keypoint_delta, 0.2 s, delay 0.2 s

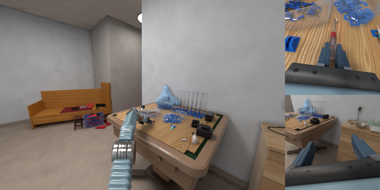R 425 250 -33, 33 7 94, 92 -27 -30, 94. L 61 393 847, 59 55 59, 70 0 -71, 18. Camera 420, 0 18 98, 100 0 0

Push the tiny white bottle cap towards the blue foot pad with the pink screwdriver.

R500500500500500500500500500 L498499501495500502522500479
